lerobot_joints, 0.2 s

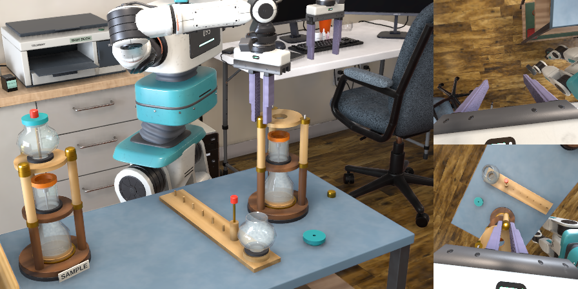R joints 134 54 -121 97 -66 94 138, 449 -321 273, 1 0 -100, -98 20 -1, 21. L joints 118 71 -97 105 -76 106 2, 400 381 258, 0 1 -100, -54 -84 0, 100. Torso joints 391. Base. Camera 950 -1609 779, -40 83 -39, 90 43 -2
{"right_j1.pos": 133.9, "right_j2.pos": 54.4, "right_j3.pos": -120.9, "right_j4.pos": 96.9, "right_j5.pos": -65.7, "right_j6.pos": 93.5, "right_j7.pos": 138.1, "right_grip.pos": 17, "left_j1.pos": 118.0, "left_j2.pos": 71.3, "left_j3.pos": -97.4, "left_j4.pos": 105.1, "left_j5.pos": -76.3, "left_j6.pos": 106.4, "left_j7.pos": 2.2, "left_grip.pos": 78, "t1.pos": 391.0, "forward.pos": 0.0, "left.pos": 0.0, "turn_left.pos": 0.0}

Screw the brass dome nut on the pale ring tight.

{"right_j1.pos": 135.4, "right_j2.pos": 54.1, "right_j3.pos": -123.8, "right_j4.pos": 97.4, "right_j5.pos": -65.0, "right_j6.pos": 91.6, "right_j7.pos": 154.9, "right_grip.pos": 0, "left_j1.pos": 117.8, "left_j2.pos": 71.3, "left_j3.pos": -97.5, "left_j4.pos": 105.1, "left_j5.pos": -76.4, "left_j6.pos": 106.2, "left_j7.pos": 2.2, "left_grip.pos": 78, "t1.pos": 392.0, "forward.pos": 0.0, "left.pos": 0.0, "turn_left.pos": 0.0}
